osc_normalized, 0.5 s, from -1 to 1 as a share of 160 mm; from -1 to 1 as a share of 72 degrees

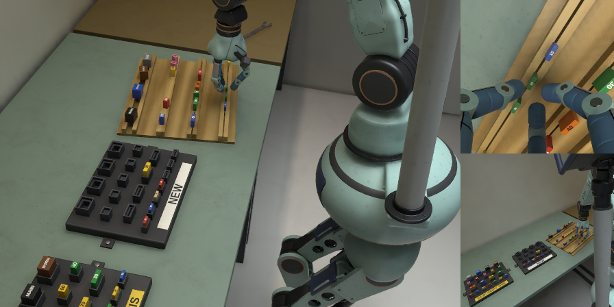R 338 -143 69, 0 1 -100, 99 16 0, 17, tips 0 -23 147, 12 7 146, -12 7 147. Base. Camera 150 1034 864, 10 -75 -65, -98 -19 7

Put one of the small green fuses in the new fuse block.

[-0.002, -0.005, -0.054, -0.005, -0.005, -0.002, 0.75, 0.000, 0.000, 0.000, 0.000, 0.000, 0.000, 0.000, 0.000, 0.000, 0.000, 0.000, 0.000]
